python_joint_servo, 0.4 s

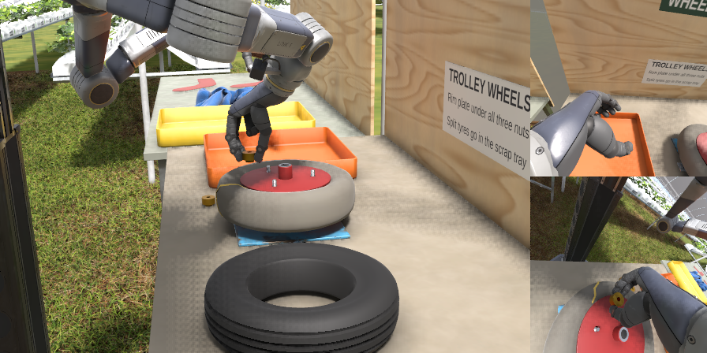R joints 35 73 -100 84 111 -79 -94, 378 -83 143, 0 -1 -100, -75 66 0, 19, tips 15 31 124, 24 65 125, 6 65 125, -10 43 56, -22 42 50. L joints 96 30 -68 109 65 -71 18, 463 294 240, 23 -64 -73, -96 -27 -6, 63, tips 15 -8 124, 21 -86 125, 4 -86 125, -12 -87 122, -28 -89 109. Torso joints 717. Base. Camera 285 -1257 457, 9 95 -29, 99 -11 -3
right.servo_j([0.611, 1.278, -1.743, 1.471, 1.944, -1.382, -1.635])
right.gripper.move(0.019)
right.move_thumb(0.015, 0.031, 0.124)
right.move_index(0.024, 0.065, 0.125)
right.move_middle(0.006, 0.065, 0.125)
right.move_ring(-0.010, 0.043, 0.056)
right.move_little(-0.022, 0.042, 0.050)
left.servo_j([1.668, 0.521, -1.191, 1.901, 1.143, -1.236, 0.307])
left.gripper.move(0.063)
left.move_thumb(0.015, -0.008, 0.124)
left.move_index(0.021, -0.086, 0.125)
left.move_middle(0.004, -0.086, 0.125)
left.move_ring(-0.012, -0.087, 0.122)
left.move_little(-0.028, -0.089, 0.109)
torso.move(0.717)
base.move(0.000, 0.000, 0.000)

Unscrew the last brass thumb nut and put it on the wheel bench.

right.servo_j([0.601, 1.233, -1.838, 1.785, 1.773, -1.077, -1.163])
right.gripper.move(0.004)
right.move_thumb(0.019, 0.058, 0.113)
right.move_index(0.022, 0.053, 0.121)
right.move_middle(0.006, 0.052, 0.119)
right.move_little(-0.021, 0.042, 0.050)
left.servo_j([1.666, 0.522, -1.190, 1.900, 1.143, -1.236, 0.308])
left.gripper.move(0.064)
left.move_thumb(0.015, -0.007, 0.124)
left.move_little(-0.028, -0.089, 0.110)
